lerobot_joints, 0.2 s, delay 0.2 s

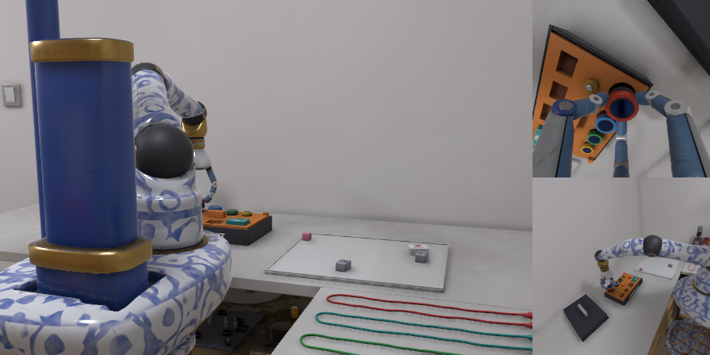R joints -40 62 -42 60 38 71 4, 624 213 89, -1 -1 -100, 100 -4 -1, 43, tips 0 -28 147, 26 16 147, -26 15 146. Torso joints 527. Base. Camera -862 -522 401, 93 32 -15, 33 -94 -1
{"j1.pos": -40.2, "j2.pos": 62.0, "j3.pos": -42.2, "j4.pos": 60.2, "j5.pos": 38.4, "j6.pos": 71.0, "j7.pos": 4.3, "grip.pos": 30, "thumb_x.pos": 0.0, "thumb_y.pos": -28.4, "thumb_z.pos": 146.6, "index_x.pos": 26.1, "index_y.pos": 15.7, "index_z.pos": 146.8, "middle_x.pos": -25.8, "middle_y.pos": 15.1, "middle_z.pos": 146.3, "t1.pos": 527.1, "forward.pos": 0.0, "left.pos": 0.0, "turn_left.pos": 0.0}

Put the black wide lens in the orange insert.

{"j1.pos": -40.1, "j2.pos": 62.1, "j3.pos": -41.9, "j4.pos": 60.4, "j5.pos": 38.7, "j6.pos": 70.3, "j7.pos": 4.0, "grip.pos": 20, "thumb_x.pos": 0.0, "thumb_y.pos": -21.1, "thumb_z.pos": 143.9, "index_x.pos": 18.4, "index_y.pos": 10.1, "index_z.pos": 143.7, "middle_x.pos": -18.9, "middle_y.pos": 11.0, "middle_z.pos": 144.2, "t1.pos": 527.2, "forward.pos": 0.2, "left.pos": -0.2, "turn_left.pos": 0.0}
